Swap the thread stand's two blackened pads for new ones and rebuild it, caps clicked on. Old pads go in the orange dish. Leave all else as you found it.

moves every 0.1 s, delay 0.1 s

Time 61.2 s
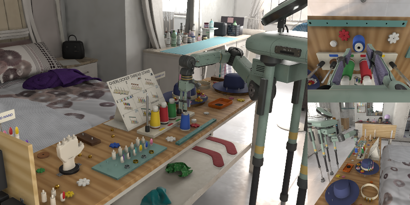C518 R544658712500600500441500419042e618600763

R500520500
R500518500500500500484
R500512500
R500506500
hold
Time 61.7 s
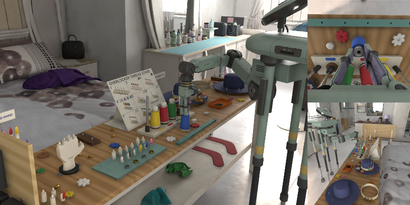C518 R544667712500600500441500419027e618604764

hold
hold
R500497500
R500490501
R499476503
R499462506
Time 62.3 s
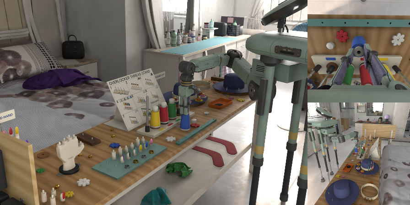C518 R544665712500600500441500419027e618603764

R498452512
R498449518
R497449523
R497453526
R496456533
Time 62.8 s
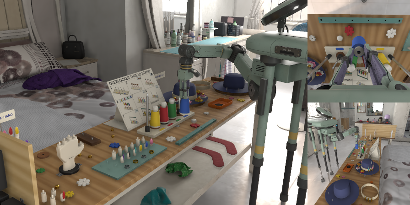C518 R543640721500600500441500419027e622593761

R496463538
R495475546
R494487551
R494500554
R494508551
